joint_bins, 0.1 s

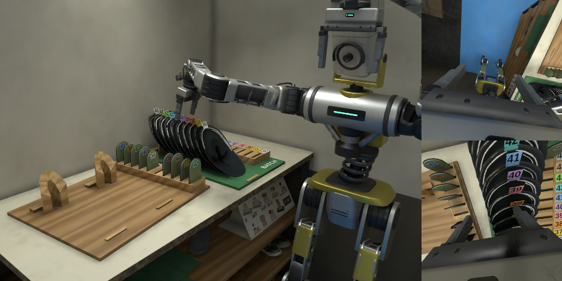R joints 103 27 76 100 87 85 -43, 135 -662 244, 2 -25 -97, -100 -7 0, 90. L joints 156 6 -130 55 157 -111 37, 395 84 531, 0 0 -100, 0 -100 0, 110. Torso joints 458. Base. Camera 1246 375 628, -74 -60 -31, -63 78 1

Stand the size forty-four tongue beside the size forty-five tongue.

124 114 130 134 128 128 135 209 128 128 128 128 128 128 128 255 128 128 128 128
